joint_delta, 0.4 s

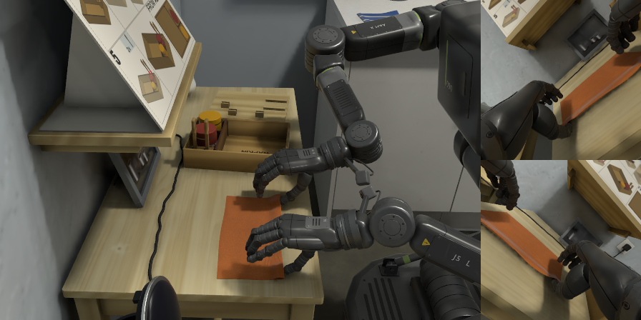R joints 92 -8 -110 95 -164 92 -74, 504 152 27, 49 0 -87, 87 13 48, 41, tips 15 21 124, 21 77 125, 4 76 125, -13 75 122, -28 79 109. L joints 0 50 5 123 29 -41 21, 507 348 31, 50 -1 -87, -86 15 -49, 60, tips 15 -13 124, 21 -89 126, 4 -88 126, -13 -88 122, -28 -90 109. Torso joints 174. Base. Camera 542 985 641, 3 -85 -53, -100 -4 0

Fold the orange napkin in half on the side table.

R477508538514501518463512t500489501i500500500m500500500r500503500l500501500 L487517510517519472508525t501524498i500500500m500498500r500498499l501498499 B500500500
